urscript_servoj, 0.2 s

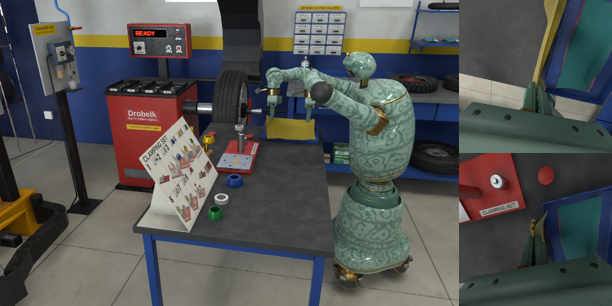R joints 130 -10 -101 47 -98 111 -159, 590 76 148, 1 7 -100, -2 -100 -7, 3. L joints 139 27 -94 118 155 -110 124, 405 82 147, 1 8 -100, -3 -100 -8, 3. Torso joints 171. Base. Camera 484 1793 723, 17 -89 -41, -98 -19 -1
servoj([2.2635, -0.1712, -1.7614, 0.8227, -1.7088, 1.9413, -2.7724]) # right
rq_move(248) # right
servoj([2.4232, 0.4629, -1.6416, 2.0591, 2.7043, -1.9220, 2.1558]) # left
rq_move(249) # left
set_torso([0.171])
set_base([0.000, 0.000, 0.0000])

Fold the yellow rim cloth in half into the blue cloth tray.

servoj([2.2442, -0.2053, -1.7438, 0.7779, -1.7023, 1.9172, -2.7547]) # right
rq_move(244) # right
servoj([2.4323, 0.4832, -1.6660, 2.0809, 2.7102, -1.9410, 2.1556]) # left
rq_move(253) # left
